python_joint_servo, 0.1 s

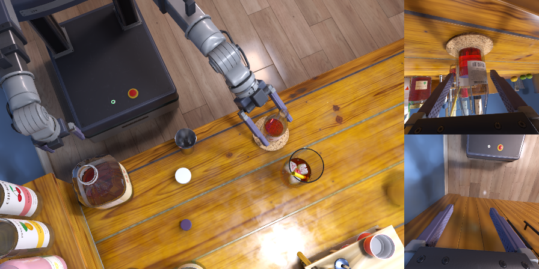R joints 0 34 34 0 -90 0, 519 -169 881, 0 0 -100, 0 100 0, 80. L joints 13 50 79 -11 -35 14, 748 362 984, 77 30 -57, -36 93 0, 80. Torso joints 630. Camera 910 77 1978, -22 10 -97, 41 91 0
right.servo_j([0.000, 0.034, 0.034, 0.002, -1.572, 0.001])
right.gripper.move(0.080)
left.servo_j([0.232, 0.050, 0.079, -0.194, -0.616, 0.240])
left.gripper.move(0.080)
torso.move(0.630)

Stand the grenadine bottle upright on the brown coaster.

left.servo_j([0.227, 0.038, 0.067, -0.197, -0.618, 0.248])
